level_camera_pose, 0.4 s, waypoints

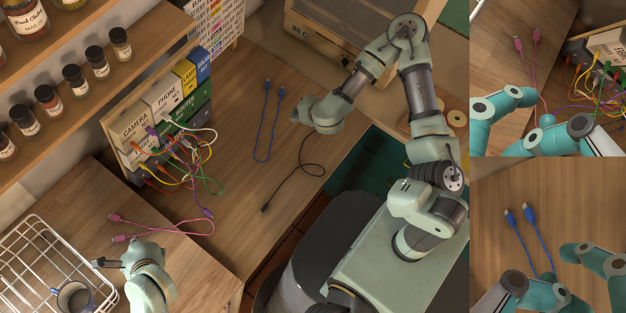R 241 1219 790, -14 77 63, 17 64 -75, 30, tips 0 28 102, 18 11 147, -18 11 147. L -197 1035 290, -28 77 57, -34 -64 69, 28, tips 0 -29 102, 16 -9 146, -16 -10 147. Base. Camera 1333, 2 89 45, 100 -2 0
R560805448486577563517564425030t500500500i500500500m500500500 L451759323472577557466436569028t500500500i500500500m500500500 B500500500

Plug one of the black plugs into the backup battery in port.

R542801440457577548551564442030 Lm500501500
